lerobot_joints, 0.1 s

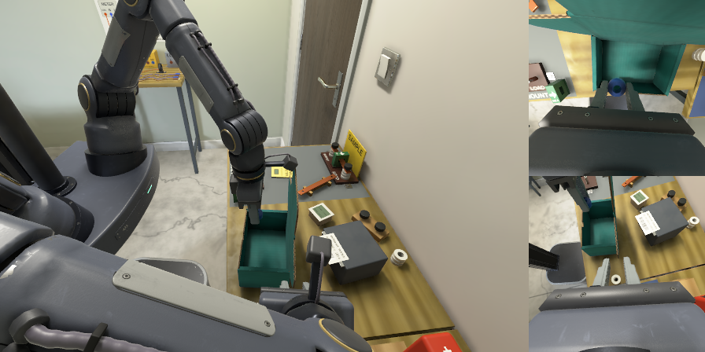R joints 23 48 10 66 14 73 -111, 573 -242 180, 0 67 -74, 100 0 -1, 24. L joints -35 54 -7 88 -19 46 43, 489 -32 126, 9 0 -100, 0 -100 0, 32. Torso joints 576. Base. Camera 527 -431 579, -3 77 -64, 100 6 1
{"right_j1.pos": 22.8, "right_j2.pos": 48.1, "right_j3.pos": 9.8, "right_j4.pos": 65.8, "right_j5.pos": 14.3, "right_j6.pos": 73.3, "right_j7.pos": -110.7, "right_grip.pos": 22, "left_j1.pos": -34.6, "left_j2.pos": 53.5, "left_j3.pos": -7.3, "left_j4.pos": 87.5, "left_j5.pos": -19.5, "left_j6.pos": 46.3, "left_j7.pos": 43.4, "left_grip.pos": 29, "t1.pos": 575.9, "forward.pos": 0.0, "left.pos": 0.0, "turn_left.pos": 0.0}

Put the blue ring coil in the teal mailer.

{"right_j1.pos": 22.8, "right_j2.pos": 48.1, "right_j3.pos": 9.8, "right_j4.pos": 65.8, "right_j5.pos": 14.3, "right_j6.pos": 73.3, "right_j7.pos": -110.7, "right_grip.pos": 22, "left_j1.pos": -34.5, "left_j2.pos": 53.9, "left_j3.pos": -7.4, "left_j4.pos": 87.3, "left_j5.pos": -19.5, "left_j6.pos": 46.1, "left_j7.pos": 43.5, "left_grip.pos": 26, "t1.pos": 575.8, "forward.pos": 0.0, "left.pos": 0.0, "turn_left.pos": 0.0}
